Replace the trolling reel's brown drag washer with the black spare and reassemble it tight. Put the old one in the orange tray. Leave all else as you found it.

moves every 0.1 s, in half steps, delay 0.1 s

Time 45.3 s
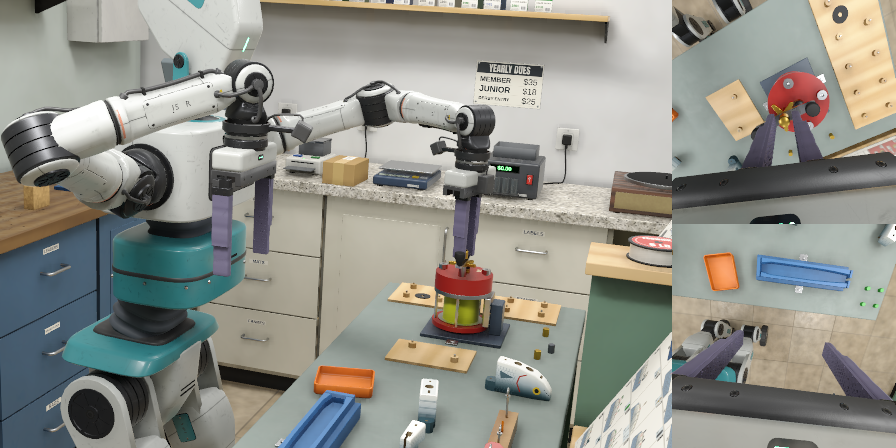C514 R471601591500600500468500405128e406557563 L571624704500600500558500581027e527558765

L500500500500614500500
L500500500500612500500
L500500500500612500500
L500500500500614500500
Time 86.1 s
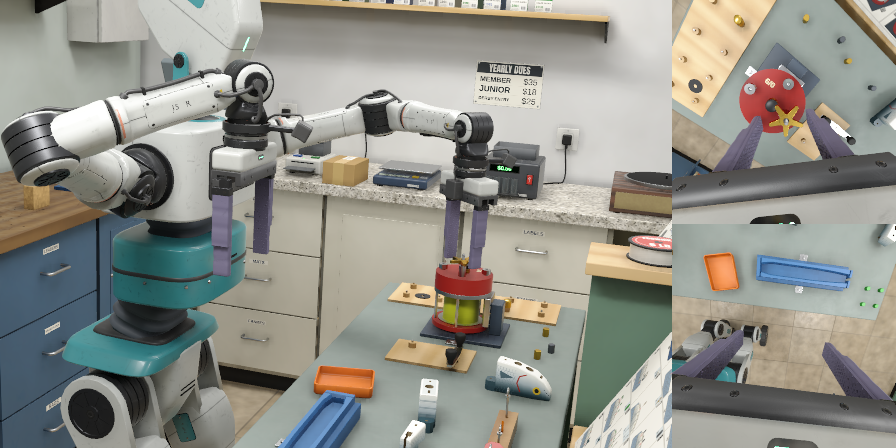C514 R471601591500600500468500405128e406557563 L571628705500600500539500408071e528563767

L503500499500610500500
L503500499500608500500e501504498
L504500498500602500473
L502500497500564500500
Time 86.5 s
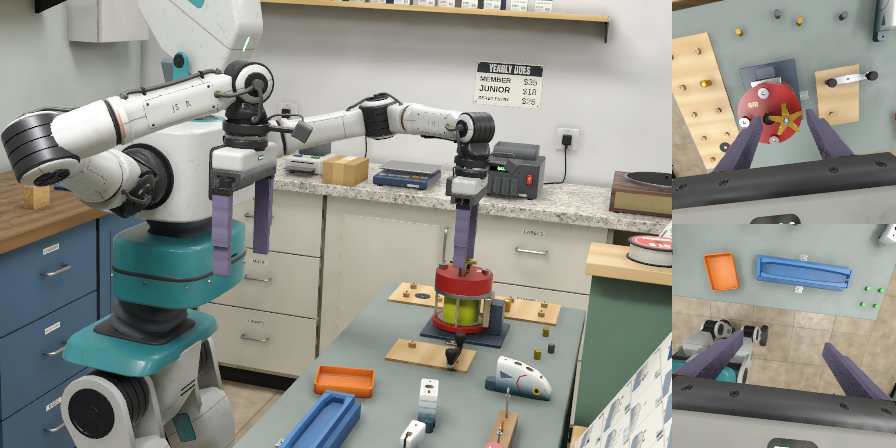C514 R471601591500600500468500405128e406557563 L571628705500600500458500409071e528565767

hold
hold
L499500502
hold
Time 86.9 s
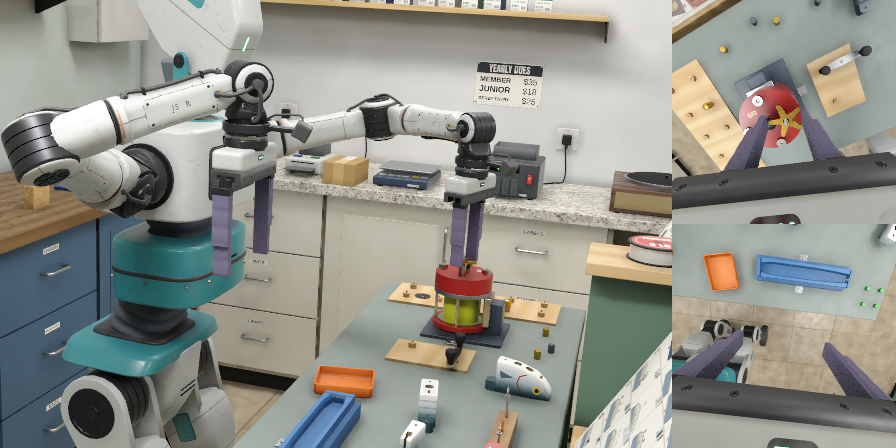C514 R471601591500600500468500405128e406557563 L571628705500600500442500418051e528566766

hold
hold
L499500502500454500500
L496500502500406500500
L496500502500390500500e497488501
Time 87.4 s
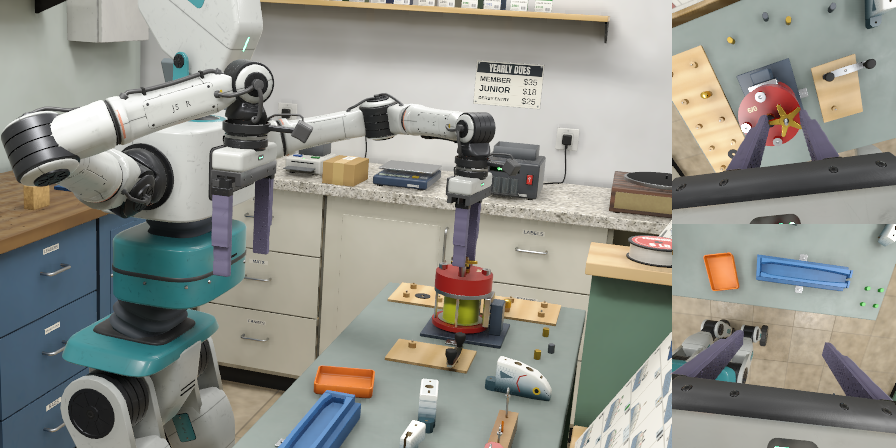C514 R471601591500600500468500405128e406557563 L571628705500600500464500407050e528565767

L496500499500390500500
L496500499500390500500
L496500499500390500500
L497500498500390500500
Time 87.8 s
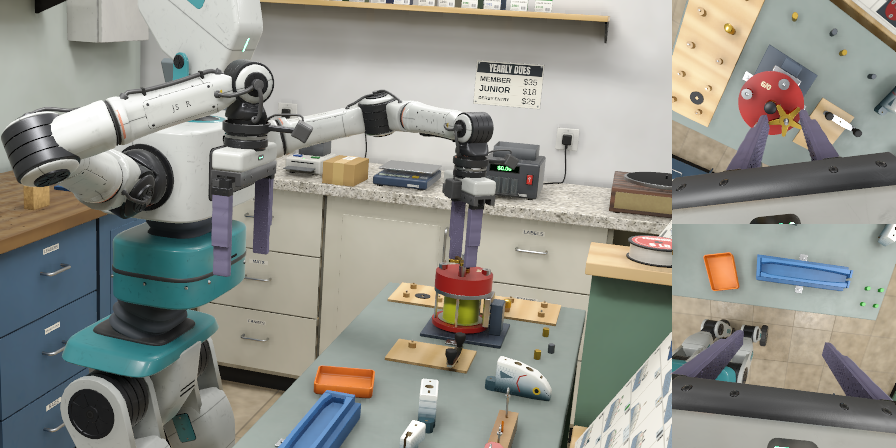C514 R471601591500600500468500405128e406557563 L571628705500600500546500411050e528563767

L497500498500390500500e498486496
L498500496500390500500
L498500496500390500500
L498500496500390500500
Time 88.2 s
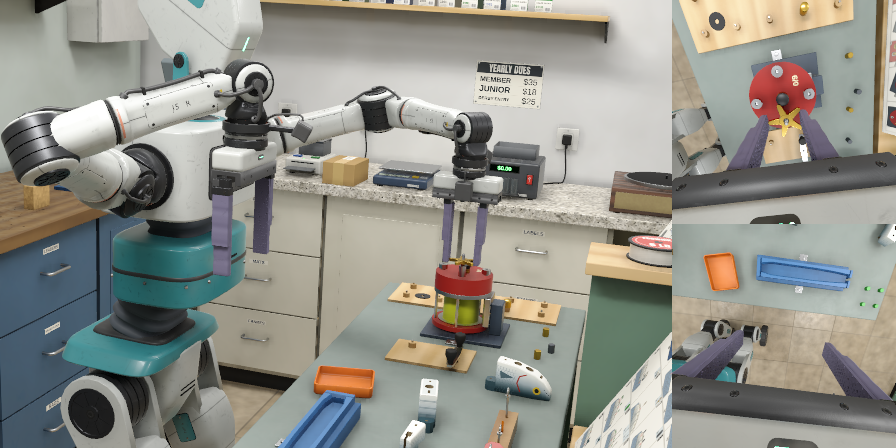C514 R471601591500600500468500405128e406557563 L570628704500600500597500476050e527561766

L501500496500390500500e497486493
L501500496500390500500
L501500496500390500500
L502500497500390500500
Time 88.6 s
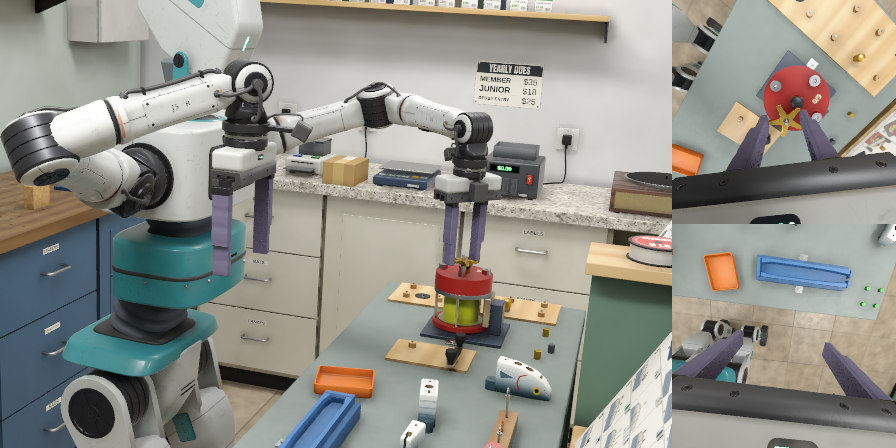C514 R471601591500600500468500405128e406557563 L570628704500600500582500557050e527559765

L502500497500390500500e496484492
L504500498500388500500
L504500498500388500500
L503500499500390500500
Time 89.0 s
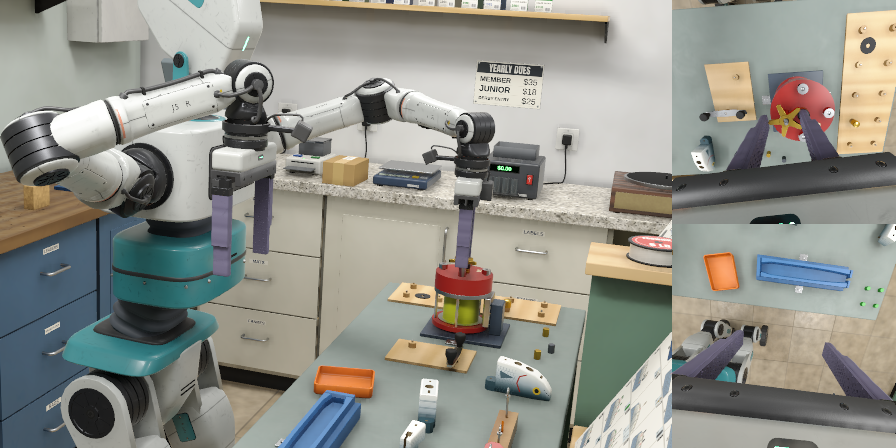C514 R471601591500600500468500405128e406557563 L571628703500600500511500599050e526556763

L504500501500390500500
L504498501500390500500
L503496502500390500500e493480493
L503496502500390500500
